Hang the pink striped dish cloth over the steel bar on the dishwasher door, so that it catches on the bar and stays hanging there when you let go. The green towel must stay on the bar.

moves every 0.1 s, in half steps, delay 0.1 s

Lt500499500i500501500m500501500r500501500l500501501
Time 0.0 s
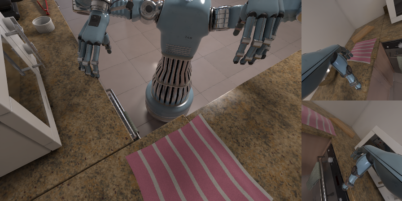C555 R460598361500600500477500403108t516523626i525655627m507655627r489656622l472656603e425587449 L568568347500600500523500597108t516477626i525345627m506345627r489344622l472344603e644558390

R488492512 L496508491500496500500t500492502i500512500m500512500r500512500l500507503
R471480530 L491522475500488500500t500490502i500512500l500509503
R458470545e498498553 L484536460500480500500t500490500i500512500m500512500r500512500l500513501
R449464553e493536526 L480544451500476500500t500488500i500512500m500512500r500512500l500511499
R444462556e491556504 L479550443500474500500t500490500i500512500m500512500r500512500l500511499
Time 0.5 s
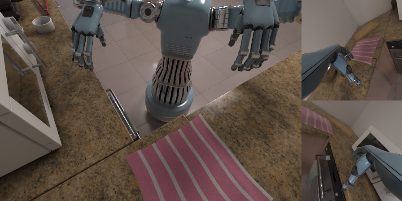C555 R455594367500600500477500403108t516523626i525655627m507655627r489656622l472656603e425585457 L567572342500600500515500599093t516467628i525358627m506357627r489357622l473355607e641558386

R438460561 L478552439498472500500t500492499i500512500m500512500r500512500l500511500
R437460565e498524511 L476554439498472500500t500494499i500505500m500505500r500505500l500505500
R437458565e497504529 L476552439498472500500t500495500i500505500m500505500r500505500l500505500
R439458565e501492535 L478552439498470500500t500490500i500504500m500504500r500504500e471504475
R443458562e503486534 L478552439498470500500t500501500i500501500m500501500e441516458
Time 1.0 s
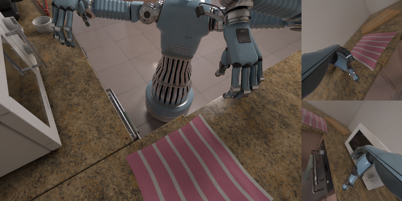C555 R437582385500600499477499403108t516523626i525655627m507655627r489656622l472656603e424596461 L559588324500600501486499599066t516455628i525373627m506373627r489372622l473371606e629559375

R449464553e504484532 L476554439500470498500t500496500i500505500m500503500e438526453
R455470543e503484528 L477560443500472500500t500496500i500501500m500501500
R470482532e502488512 L483562452498472500500t500496500
R489490514e501496504 L487560462498474500500t500496500
Re500496502 L490552471498480500500t500498500i500502500m500501500
